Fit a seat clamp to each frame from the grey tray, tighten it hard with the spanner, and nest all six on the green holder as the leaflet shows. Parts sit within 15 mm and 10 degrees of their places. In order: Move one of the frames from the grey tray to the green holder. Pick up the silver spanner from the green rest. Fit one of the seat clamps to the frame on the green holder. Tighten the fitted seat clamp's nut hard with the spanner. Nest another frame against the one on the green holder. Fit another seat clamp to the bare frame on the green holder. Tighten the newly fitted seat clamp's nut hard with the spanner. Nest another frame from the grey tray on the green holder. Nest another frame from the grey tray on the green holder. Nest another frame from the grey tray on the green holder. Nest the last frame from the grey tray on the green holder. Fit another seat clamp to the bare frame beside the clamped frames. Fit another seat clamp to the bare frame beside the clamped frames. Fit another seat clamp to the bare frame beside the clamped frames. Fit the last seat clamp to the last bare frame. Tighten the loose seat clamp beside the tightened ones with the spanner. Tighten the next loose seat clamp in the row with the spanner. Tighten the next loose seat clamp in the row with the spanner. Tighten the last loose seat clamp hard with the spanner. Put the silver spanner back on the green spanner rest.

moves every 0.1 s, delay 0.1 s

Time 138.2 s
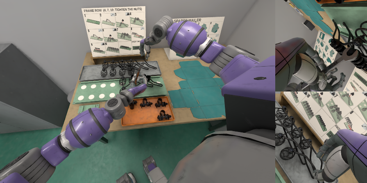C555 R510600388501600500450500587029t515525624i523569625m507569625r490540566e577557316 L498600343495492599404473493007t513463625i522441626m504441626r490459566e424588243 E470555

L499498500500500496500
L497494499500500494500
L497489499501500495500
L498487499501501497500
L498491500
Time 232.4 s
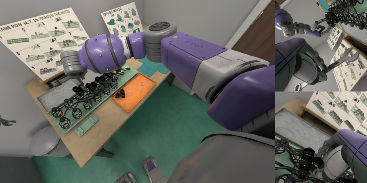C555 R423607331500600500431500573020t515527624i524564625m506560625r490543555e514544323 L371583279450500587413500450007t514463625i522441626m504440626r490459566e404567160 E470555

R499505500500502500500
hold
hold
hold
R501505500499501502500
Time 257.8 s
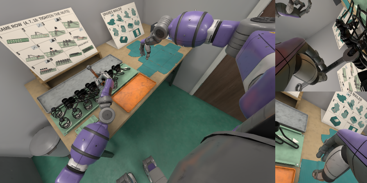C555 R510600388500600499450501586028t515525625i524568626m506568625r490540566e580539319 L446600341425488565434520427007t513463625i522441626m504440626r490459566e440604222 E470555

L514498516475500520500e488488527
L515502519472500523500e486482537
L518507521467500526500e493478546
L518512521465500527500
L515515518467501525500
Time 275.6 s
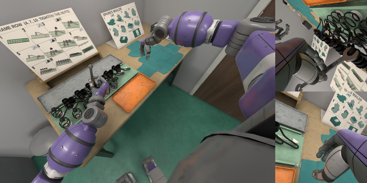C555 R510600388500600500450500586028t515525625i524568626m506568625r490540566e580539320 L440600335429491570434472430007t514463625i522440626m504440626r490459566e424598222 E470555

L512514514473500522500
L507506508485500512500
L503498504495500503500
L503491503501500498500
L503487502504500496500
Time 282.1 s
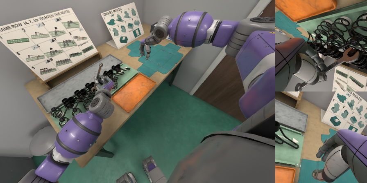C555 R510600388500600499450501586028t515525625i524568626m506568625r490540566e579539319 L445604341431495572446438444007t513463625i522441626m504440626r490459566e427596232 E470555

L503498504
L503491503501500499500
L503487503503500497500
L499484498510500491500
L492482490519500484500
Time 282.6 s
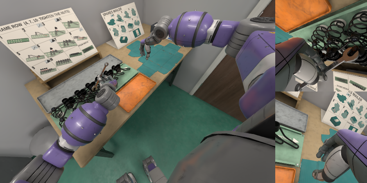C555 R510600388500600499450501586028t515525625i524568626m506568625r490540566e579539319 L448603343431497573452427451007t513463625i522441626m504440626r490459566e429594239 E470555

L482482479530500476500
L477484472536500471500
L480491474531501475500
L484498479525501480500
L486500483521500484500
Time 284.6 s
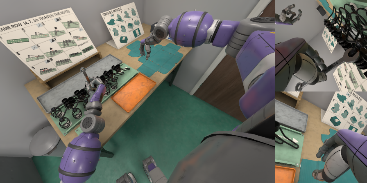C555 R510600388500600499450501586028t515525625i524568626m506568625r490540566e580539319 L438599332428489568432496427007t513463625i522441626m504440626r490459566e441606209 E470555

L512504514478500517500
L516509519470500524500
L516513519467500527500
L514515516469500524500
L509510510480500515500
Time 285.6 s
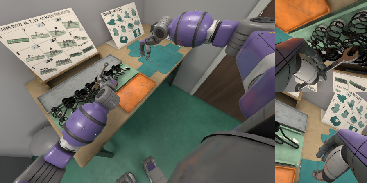C555 R510600388500600499450501586028t515525625i524568626m506568625r490540566e580539320 L448603343431497573452426452007t513463625i522441626m504440626r490459566e430594238 E470555

L486483483525500479500
L478483474535500472500
L478488473534500473500
L483496478527501480500
L487500482522500484500
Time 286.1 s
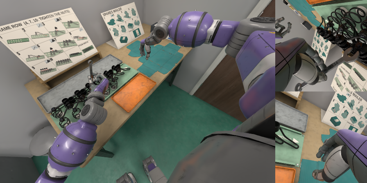C555 R510600388500600499450501586028t515525625i524568626m506568625r490540566e580539320 L440595334429492570433477429007t513463625i522441626m504440626r490459566e430602217 E470555

L488501484520500485500e551516467
L488502486517500487500e554512477
L491506489512500490500e539507485
L495508493509500492500e503501493
L497507496507500494500
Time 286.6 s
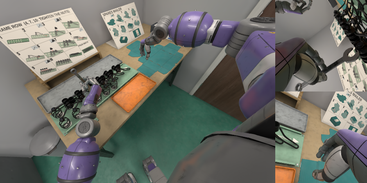C555 R510600388500600499450501586028t515525625i524568626m506568625r490540566e579539320 L434595327427489567432518429007t513463625i522441626m504440626r490459566e450608203 E470555

L499507500505500498500
L502509503
L504509504
L504506505497500502500
L504502507492499505500e515503504
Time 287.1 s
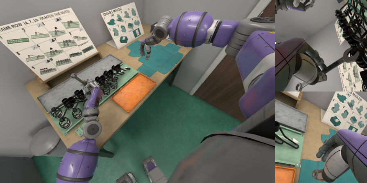C555 R510600388500600499450501586028t515525625i524568626m506568625r490540566e579539319 L434599326426487566433526430007t513463625i522441626m504440626r490459566e442607203 E470555

L506499508488499509500e521503504
L508497508488500510500e508501506
L508497508488501511500e482496510
L507498509488501511500
L506500509486500511500
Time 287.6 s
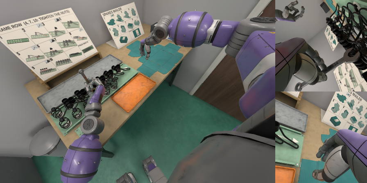C555 R510600388500600499450501586028t515525625i524568626m506568625r490540566e579539319 L437599330427489568432503427007t513463625i522441626m504440626r490459566e445607207 E470555

L508501509485500511500
L508502509486500511500
L505502506491500508500
L502502503495500504500
L501501501
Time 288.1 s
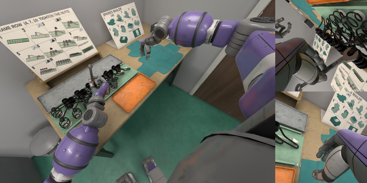C555 R510600388500600499450501586028t515525625i524568626m506568625r490540566e579539319 L440600335429491570434476429007t513463625i522441626m504440626r490459566e432603216 E470555

L500500500
L499498498502501497500
L498495497505501496500
L498489497504500497500
L499486498503500498500
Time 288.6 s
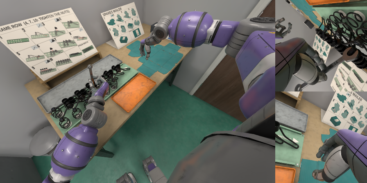C555 R510600388500600499450501586028t515525625i524568626m506568625r490540566e579539319 L440599334429491570433476430007t514463625i522440626m504440626r490459566e431603215 E470555

L499490499
L499495500
L500497500
hold
hold
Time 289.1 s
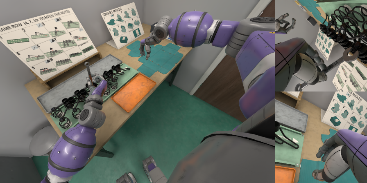C555 R510600388500600499450501586028t515525625i524568626m506568625r490540566e579539319 L440595334429491570432479429007t513463625i522441626m504440626r490459566e430602215 E470555

L499495499
L497490496502500499500
L488490486507500495500
L478495475512500490500
L471498466516500486500
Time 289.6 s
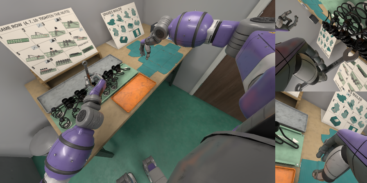C555 R510600388500600499450501586028t515525625i524568626m506568625r490540566e579539319 L438592331429490570432484428007t513463625i522441626m504440626r490459566e429602212 E470555

L468499462519500485500
L471503465517501487500
L476509470513501489500e595510483
L483514479508499493500
L491514489504498497500
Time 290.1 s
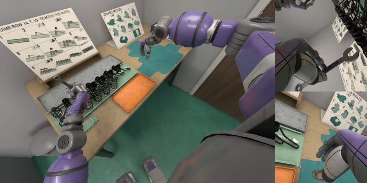C555 R510600388500600499450501586028t515525625i524568626m506568625r490540566e580539320 L423593314428488568431521431007t513463625i522441626m504440626r490459566e456608192 E470555

L497508497502499499500
hold
hold
hold
hold
hold
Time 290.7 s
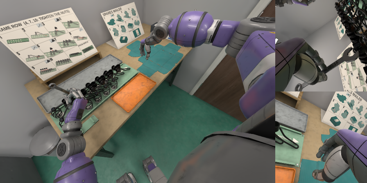C555 R510600388500600499450501586028t515525625i524568626m506568625r490540566e579539319 L421596311426488567433526431007t513463625i522441626m504440626r490459566e469608194 E470555

Le491500497
Le484501494
Le483501493
Le486500495
Le487499496
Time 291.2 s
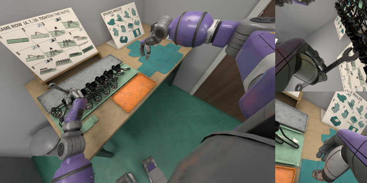C555 R510600388500600499450501586028t515525625i524568626m506568625r490540566e580539319 L421596311426488566433526431007t513463625i522441626m504440626r490459566e464608192 E470555

hold
L500500501499500500500e493500498
L501500501498499500500e496500499
L502502502e501501502
L503507504499499500500e507501505
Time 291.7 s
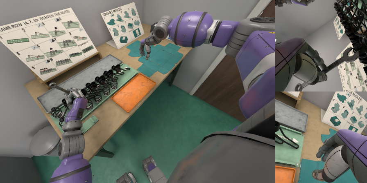C555 R510600388500600499450501586028t515525625i524568626m506568625r490540566e579539319 L421597311426489566434525430007t513463625i522441626m504440626r490459566e460608191 E470555

L504510505500499500500e508501507
L503509505e507500506
L504505506496500503500
L507500509488500509500
L512498515480500517500
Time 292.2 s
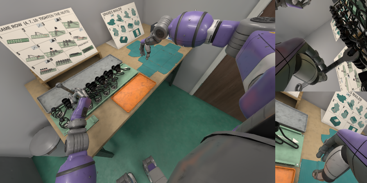C555 R510600388500600499450500586028t515525625i524568626m506568625r490540566e579539319 L423600314425489566434522428007t513463625i522441626m504440626r490459566e462608193 E470555

L517498520472500524500
L518502522466500528500e419485534
L518509521463500530500e440483549
L517514519465500528500
L514516516468500526500
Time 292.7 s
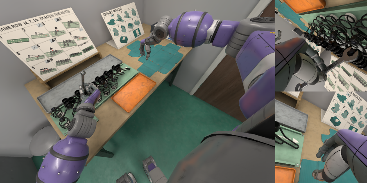C555 R510600388500600499450501586028t515525625i524568626m506568625r490540566e580539319 L431601324429492570439458433007t513463625i522441626m504440626r490459566e431604205 E470555

L509512511477500517500
L504503506
L503495503498500500500
L504490503502500499500
L502486501506500495500
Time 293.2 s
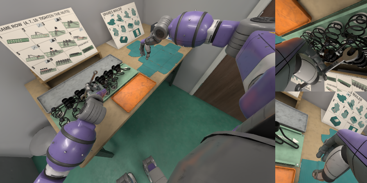C555 R510600388500600499450501586028t515525625i524568626m506568625r490540566e580539319 L436605329431497572454425453007t513463625i522440626m504440626r490459566e428600220 E470555

L496483495513500489500
L488482485523500481500
L479482475533500472500
L475486470538500468500
L475493469539500469500
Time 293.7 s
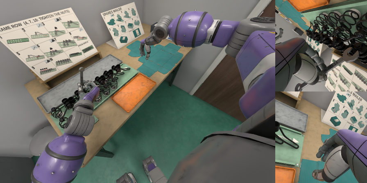C555 R510600388500600499450501586028t515525625i524568626m506568625r490540566e580539319 L430595323428493570436466431007t513463625i522440626m504440626r490459566e428602208 E470555

L478501472534501474500
L485508479524501482500
L490511487516500488500
L497511497507499494500
L501511503
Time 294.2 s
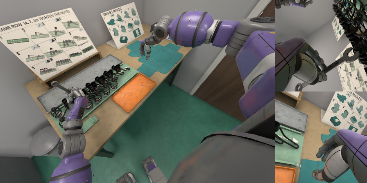C555 R510600388500600499450501586028t515525625i524568626m506568625r490540566e579539319 L421597312426489566433524429007t513463625i522441626m504440626r490459566e459608191 E470555

L503509504
L504506505497499503500
L507502509490500508500
L510498514482500515500
L515497519474500522500e415491512
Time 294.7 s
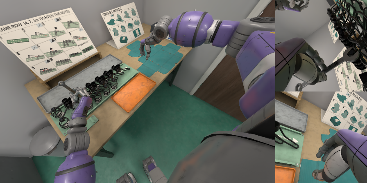C555 R510600388500600499450501586028t515525625i524568626m506568625r490540566e579539319 L424600316426490567433513427007t513463625i522441626m504440626r490459566e460608193 E470555

L518501521467500528500e411483532
L519508521463500530500
L517513520464500529500
L515516517467500526500
L511514513474500520500
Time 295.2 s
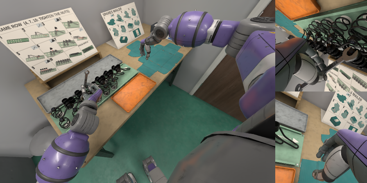C555 R510600388500600499450501586028t515525625i524568626m506568625r490540566e580539319 L433602326430493571443447438007t513463625i522440626m504440626r490459566e426601210 E470555

L506506507486500510500
L503497503497500502500
L503490503
L502486502504500496500
L497483497511500490500
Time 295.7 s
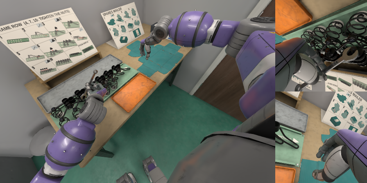C555 R510600388500600499450501586028t515525625i524568626m506568625r490540566e580539320 L436603330431496572454426452007t513463625i522440626m504440626r490459566e427599222 E470555

L490482487521500482500
L481483477531500474500
L476485471538500469500
L476491470538500470500e553518438
L478499471535501472500e584519454
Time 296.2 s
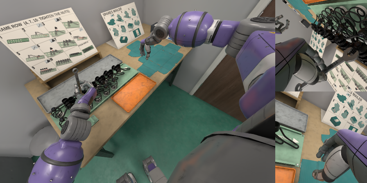C555 R510600388500600499450501586028t515525625i524568626m506568625r490540566e580539320 L428594320428492569434480428007t513463625i522440626m504440626r490459566e428602203 E470555

L482507477526500479500
L488510485517500487500
L495511494510499493500
L501511501
L503510504
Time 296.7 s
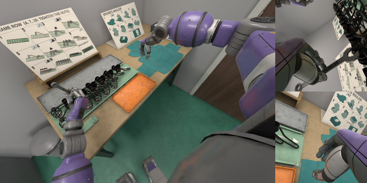C555 R510600388500600499450501586028t515525625i524568626m506568625r490540566e580539319 L422598312425489566434525429007t513463625i522440626m504440626r490459566e461608191 E470555

L503508505498500501500
L505503508492500506500
L509498512485500513500
L514496517477500520500e421493506
L517499520470500525500e409485524
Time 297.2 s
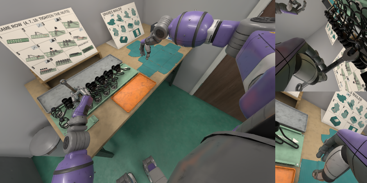C555 R510600388500600499450501586028t515525625i524568626m506568625r490540566e579539319 L424600316426490567433512427007t513463625i522440626m504440626r490459566e456608193 E470555

L518506521465500528500e425480542
L518512521463500530500
L516515518465500528500
L512517514470500523500
L508509509482500514500
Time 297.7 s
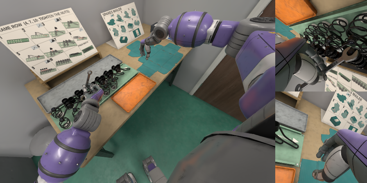C555 R510600388500600499450501586028t515525625i524568626m506568625r490540566e579539319 L433603327430494571446439442007t513463625i522440626m504440626r490459566e426601213 E470555

L503499504494500504500
L503492503500500499500
L503487503503500497500
L500485499509500492500
L494482492516500486500
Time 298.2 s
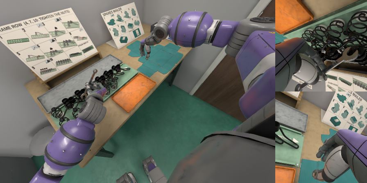C555 R510600388500600499450501586028t515525625i524568626m506568625r490540566e579539319 L436602330431496572452427451007t513463625i522440626m504440626r490459566e426599222 E470555

L484482481527500478500
L477482473536500470500
L475489469539500468500
L476496470537500471500
L483503477526500480500
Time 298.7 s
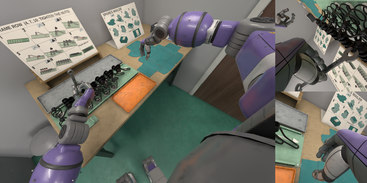C555 R510600388500600499450501586028t515525625i524568626m506568625r490540566e580539320 L427594319427491568433491427007t513463625i522440626m504440626r490459566e431604199 E470555

L492505488511500492500
hold
hold
L500501499501500499500
L497503495506500495500
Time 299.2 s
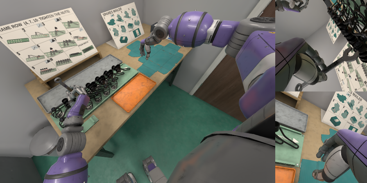C555 R510600388500600499450501586028t515525625i524568626m506568625r490540566e580539319 L423595314426490567433512427007t513463625i522440626m504440626r490459566e450607190 E470555

L493506492510501491500
L496510495508500493500
L501511501
L503511505501500500500
L503508505499500501500
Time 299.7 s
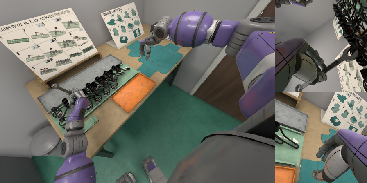C555 R510600388500600499450501586028t515525625i524568626m506568625r490540566e579539320 L422599312426489566434525429007t513463625i522440626m504440626r490459566e464608192 E470555

L505502508492500507500
L509498512485500513500
L513496516478500519500
L516498518473500523500e400483521
L516505519468499527500e420478540
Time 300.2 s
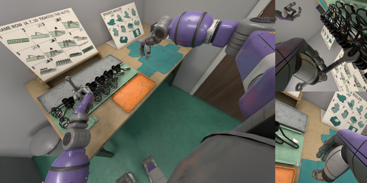C555 R510600388500600499450501586028t515525625i524568626m506568625r490540566e579539320 L426599318427490568432500427007t513463625i522441626m504440626r490459566e445607194 E470555

L518511520464500529500e452480553
L517515518465500528500e476484554
L514517516469500525500
L508511510480500516500
L504501505
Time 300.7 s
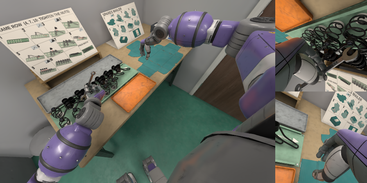C555 R510600388500600499450501586028t515525625i524568626m506568625r490540566e579539319 L435605328431495572450431447007t513463625i522440626m504440626r490459566e423598218 E470555

L503493503499500500500
L504488503502500498500
L501485500507500493500
L495482494515500487500
L485482483525500479500
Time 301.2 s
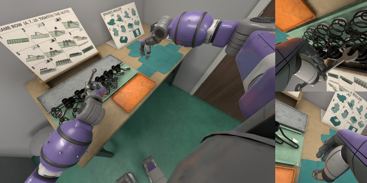C555 R510600388500600499450501586028t515525625i524568626m506568625r490540566e579539319 L436602329431496572451429450007t513463625i522440626m504440626r490459566e423598221 E470555

L477482473535500471500
L476488471537500469500
L478495472535501471500e564522442
L480502475530501476500
L484508479523500482500
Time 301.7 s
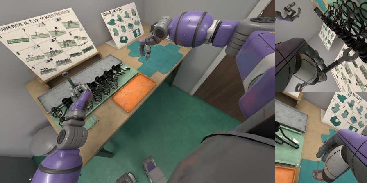C555 R510600388500600499450501586028t515525625i524568626m506568625r490540566e580539320 L425594316427491568431502427007t513463625i522440626m504440626r490459566e434604195 E470555

L490511487515499488500
L496512496507499494500
L501511502
L503510504
L504507505498500502500
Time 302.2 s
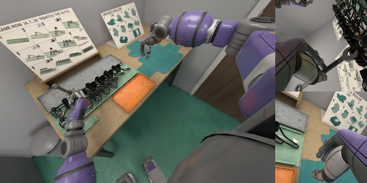C555 R510600388500600499450501586028t515525625i524568626m506568625r490540566e580539319 L422599313426489566433525430007t513463625i522440626m504440626r490459566e465608193 E470555

L507501509491500508500
L510497513484500514500
L513496516478499519500e404489505
L515499518473499523500e402480524
L517506519467500527500e423476543
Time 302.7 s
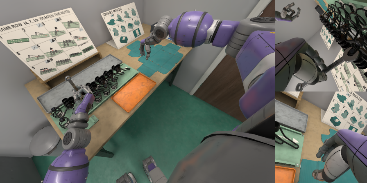C555 R510600388500600499450500586028t515525625i524568626m506568625r490540566e580539320 L426599318427489568432499427007t513463625i522441626m504440626r490459566e443607194 E470555

L517512520464500529500
L516515518465500528500
L514516515470501524500
L509510510481501515500
L504500505
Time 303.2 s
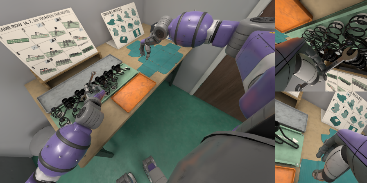C555 R510600388500600499450501586028t515525625i524568626m506568625r490540566e579539319 L435605328431495572451430448007t513463625i522440626m504440626r490459566e422598218 E470555

L503492503500500499500
L503488503502500498500
L500485499508500493500
L494483493516500486500
L485483482526500478500
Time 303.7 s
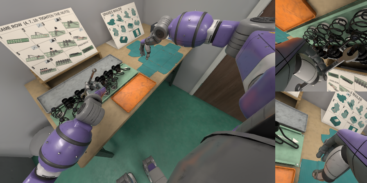C555 R510600388500600499450501586028t515525625i524568626m506568625r490540566e579539319 L436602329432496573451429449007t513463625i522440626m504440626r490459566e422597221 E470555

L477483473535500471500
L476488471536500470500
L478495473533501473500
L482501477528501477500
L485508481522500482500
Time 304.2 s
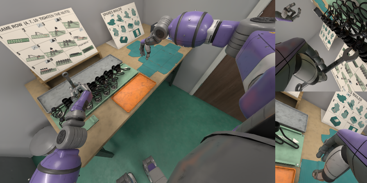C555 R510600388500600499450501586028t515525625i524568626m506568625r490540566e580539320 L425594317428490568431501427007t513463625i522440626m504440626r490459566e432604195 E470555

L489511486515499487500
L496512494508499493500
L501511501
L503510505e513500509
L503508505499499501500e501501504
